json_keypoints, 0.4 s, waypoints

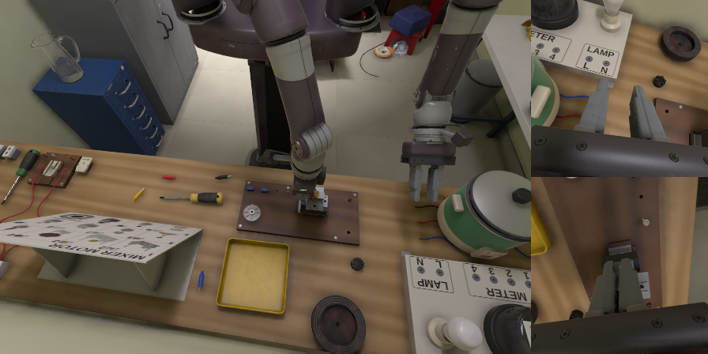R 420 116 111, 0 0 -100, -100 0 0, 8. L 427 392 176, 78 8 -63, 9 -100 0, 29. Base. Camera 739 89 738, -49 -10 -87, -14 99 -4
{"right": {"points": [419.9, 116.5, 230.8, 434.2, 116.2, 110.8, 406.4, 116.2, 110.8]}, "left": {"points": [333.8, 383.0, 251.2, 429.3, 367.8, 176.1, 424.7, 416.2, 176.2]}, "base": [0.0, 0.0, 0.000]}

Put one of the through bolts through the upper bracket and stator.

{"right": {"points": [420.2, 117.0, 214.8, 430.8, 116.9, 94.9, 410.8, 116.9, 94.8]}, "left": {"points": [333.9, 383.1, 251.1, 429.4, 367.8, 176.0, 424.9, 416.3, 176.2]}}
